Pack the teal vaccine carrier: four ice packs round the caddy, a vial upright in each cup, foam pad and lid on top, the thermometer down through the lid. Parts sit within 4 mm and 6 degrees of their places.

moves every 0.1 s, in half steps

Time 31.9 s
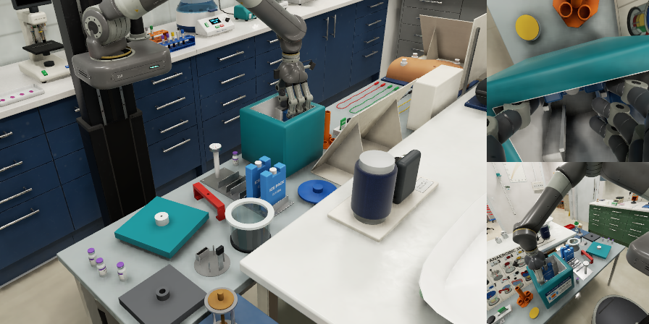C532 R535674622500600500543500410069t500450676i530556678m500542678r470542677e464546585

Rt500494500i500501500r500504500
Rt500494500i500498500
Rt500495500i500495500
Rt500495500i500495500
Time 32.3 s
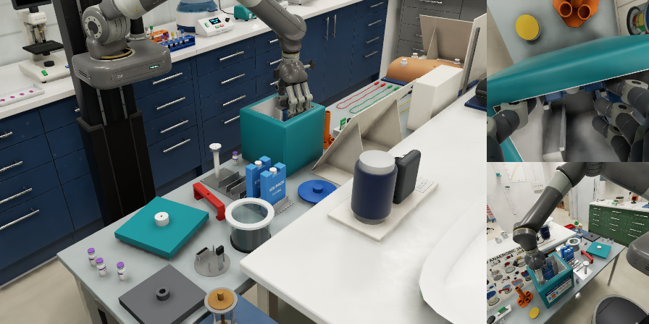C532 R535673622500600500543500410076t500446676i530555678m500546678r470546677e464546585

R501496501
R500484503i500498500
R500466503t500494499i500502500m500506500r500506500
R500446500t500490499i500506500m500512500r500512500
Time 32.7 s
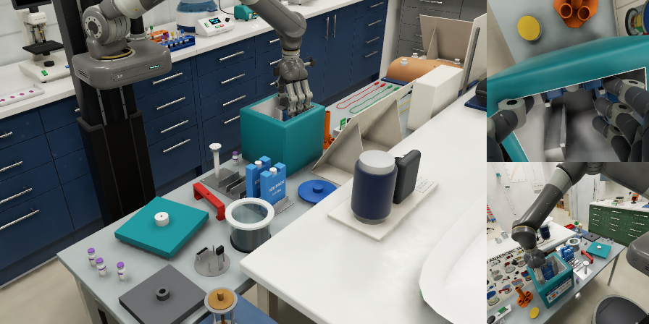C532 R535670622500600500543500410081t500443676i530552678m500547678r470547677e463544585

R497436494500502500500t500494500i500504500m500509501r500508501
R496438482500506500500t500494500i500505500m500508501r500507501e472466488
R492450469500510500500t500501500m500504500r500504500
R488470448501516499500
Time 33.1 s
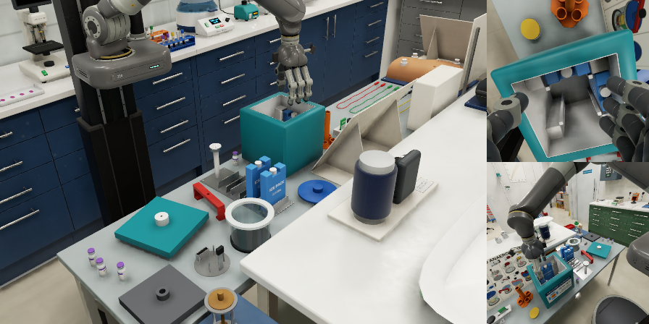C532 R534657619501600500539500408098t500436676i530558678m500557679r470557678e457536583

R487486429500522497500
R483500414500526497500t500502501
R480506402500530497500
R480508397500532497500t500501500e465492456
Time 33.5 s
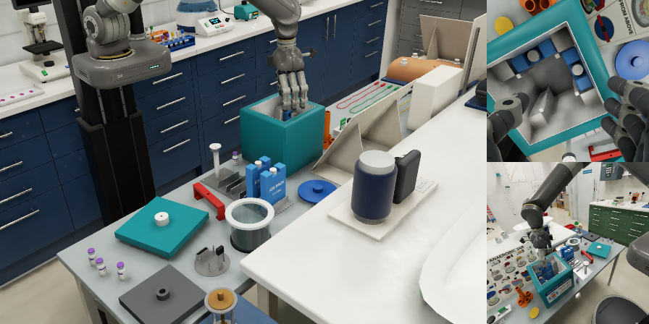C532 R530656601504600500520499402097t500438676i530558678m500558678r470559678e449532577

R479508395500532497500
R477510396500530497500
R480510397500530500500
R480508397500532500500
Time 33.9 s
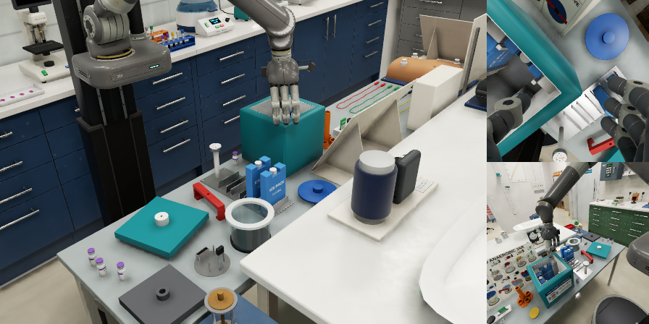C532 R525658578505600499497499400096t500439676i530558678m500559678r470559678e442531568

R480510397501532501500
R480514399500532503500e483518463
R480522399500532503500
R483536405501528504500
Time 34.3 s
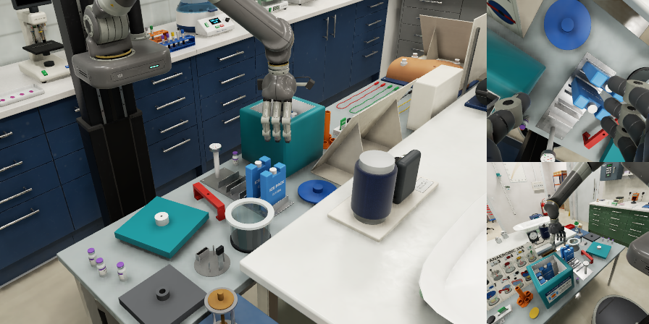C532 R521661555503600499472500404096t500439676i530558678m500559678r470559678e438535560

R484546415501526504500
R487546429501522501500
R488538442500518500500
R492528457499512501500
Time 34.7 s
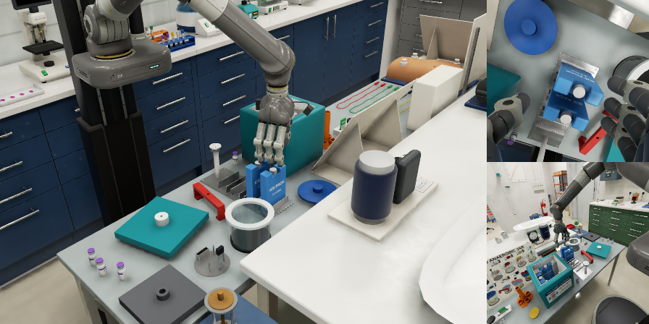C532 R517671539501600500456501410096t500439676i530558678m500559678r470559678e439543554

R495520472499508501500
R499510487
hold
R499498501500500500500
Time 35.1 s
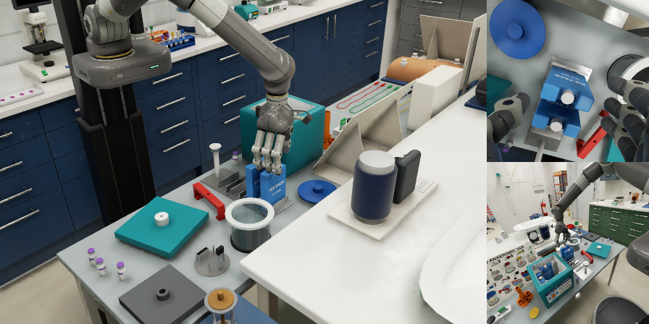C532 R517674535500600500453500412096t500439676i530558678m500559678r470559678e439545553

hold
R500502500
R501512499
R501522499
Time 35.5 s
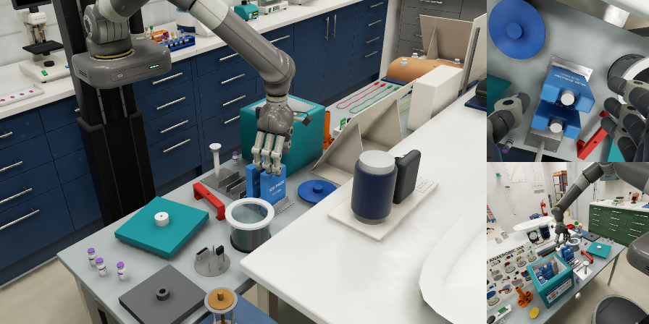C532 R517675535500600500452500412096t500439676i530558678m500559678r470559678e440546552

R503532500
R500538500
R500536500e504524490
R500528500t500504500i500497500m500496500r500495500
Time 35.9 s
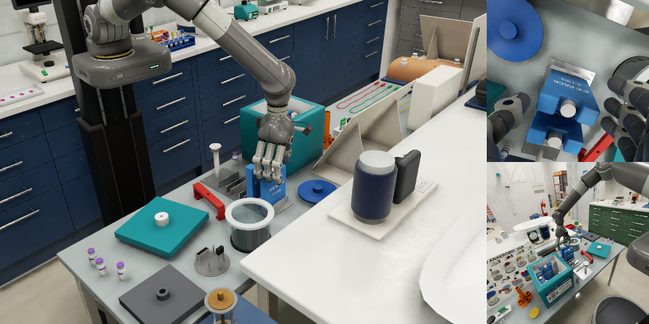C532 R517683535500600500453500412096t500439676i530558678m500558678r470559678e442551551

R500518500t500512500i500489500m500488500r500488500
R500510500i500489500m500488500r500488500
Rt500509500i500490500m500495500r500495500
Rt500498500m500496500r500501500
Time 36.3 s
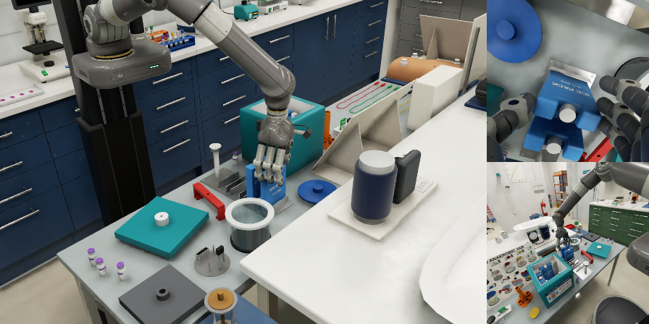C532 R517685535500600500453500412078t500447676i530547678m500548678r470552678e442553550

Rt500511500i500496500m500495500r500493500
Rt500523497i500491499m500489499r500486499
Rt500533494i500487498m500485498r500481499
Rt500527495i500490498m500490498r500481498
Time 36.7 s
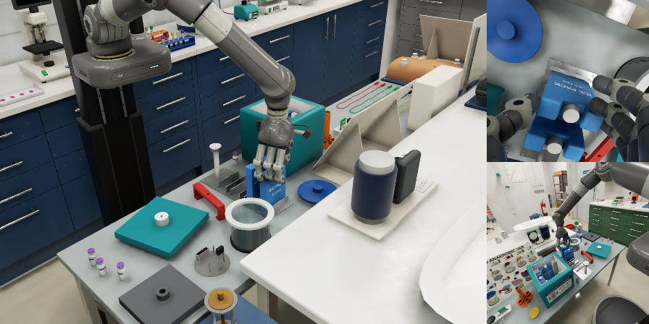C532 R517685535500600500452500412060t500454675i530537677m500537677r470556678e442553551

R499498499t500523496i500492499m500491499r500477498
R499486499t500514498i500499500m500497500r500478499
R499466499t500508499i500504501m500501501r500482499
R500440500t500504500i500507501m500504501r500484499
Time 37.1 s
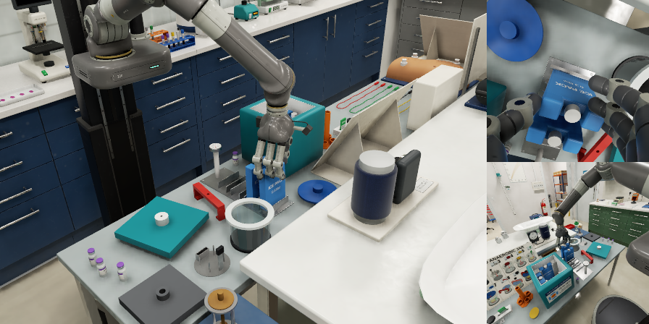C532 R517680535500600500452500412060t500454676i530535677m500537677r470557678e441550551

R501420501t500503500i500507501m500505501r500485500
R501406504500498500500t500502500m500505501
R501398507t500502499i500503500r500487499e472446517
R500400511i500503500r500489499e473450518
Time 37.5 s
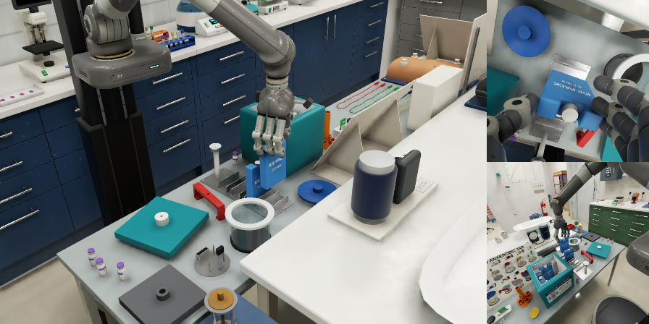C532 R517660536501600500453500412069t500450676i530541678m500542679r470554678e436539555

R498410518t500505499i500501500m500499499r500489499e478454524
R501422541t500509499i500499500m500498499r500486499e484456530
R502432562501502501500t500511499i500497500m500496499r500485499
R502434576t500512499
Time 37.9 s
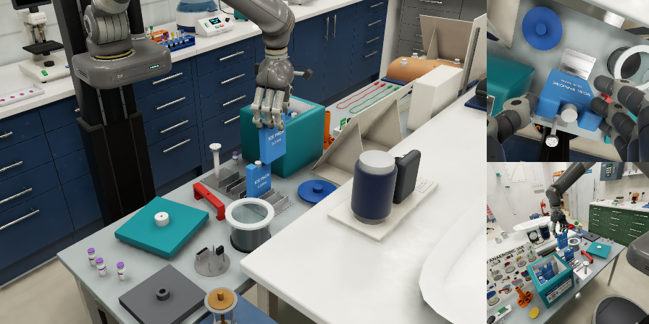C532 R517644546501600500452500412066t500450676i530540678m500539678r470553678e432528561

R500432583t500511499m500498500r500487499
R500436589t500509499
R499444591t500507499i500501500m500501500r500488499
R502460596t500506500i500502500m500502500r500489499
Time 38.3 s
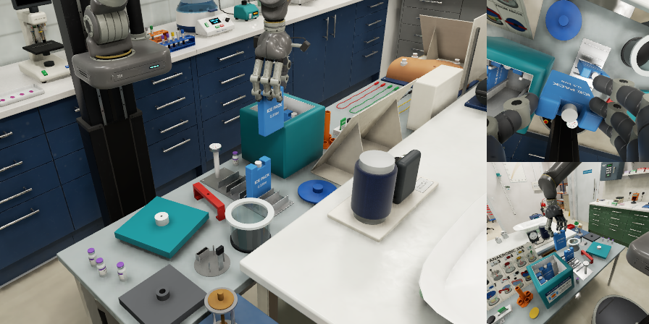C532 R518631566501600500452500412065t500450676i530540678m500539678r470554678e429518572

R503474603501502501500e502480537
R502484608t500505500e505484534
R500486609t500507499e508486537
R500486609t500509499i500499500m500499500r500487499e509488538
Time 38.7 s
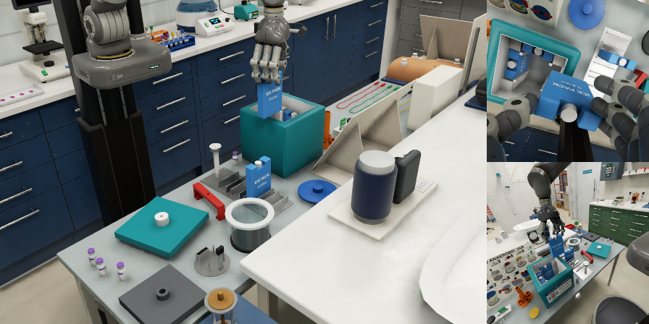C532 R518627590500600500451500413067t500449676i530541678m500540678r470553678e430514581

R500488609t500510499r500486499e512490538
R503488606500502500500r500487499e515492538
R502490602r500488499e517496534
R500498589t500509499
